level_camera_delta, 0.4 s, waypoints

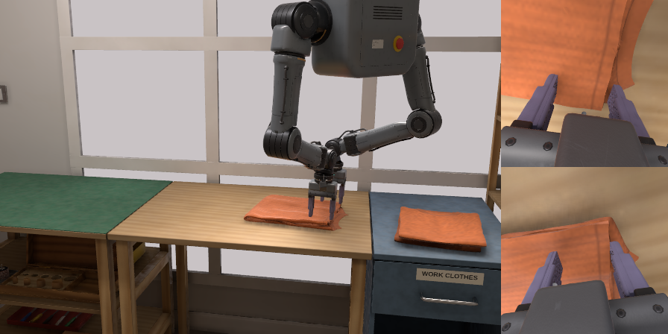R 320 630 2010, -4 100 1, 94 4 -33, 62. L 255 630 1826, -3 100 1, 94 3 -33, 65. Base. Camera 1478, 0 24 97, 100 0 0

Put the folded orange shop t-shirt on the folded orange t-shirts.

R511505500503500508500 L513503484502500507497
